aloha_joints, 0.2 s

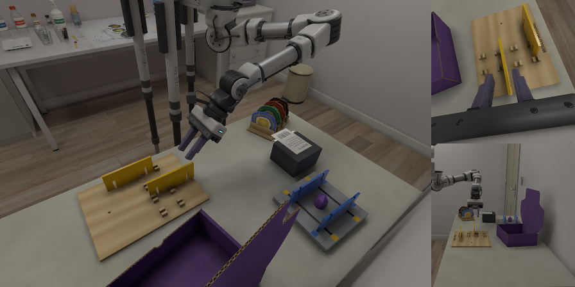R joints -22 104 99 126 88 31 -6, 512 -401 131, -11 -68 -73, -99 17 0, 32. Torso joints 622. Base. Camera 911 -687 587, -53 53 -66, 69 72 3
[-0.381, 1.815, 1.725, 2.205, 1.530, 0.547, -0.097, 0.29, 0.622, 0.000, 0.000, 0.000]

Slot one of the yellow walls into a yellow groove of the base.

[-0.327, 1.795, 1.775, 2.178, 1.608, 0.523, -0.153, 0.21, 0.622, 0.000, 0.000, 0.000]
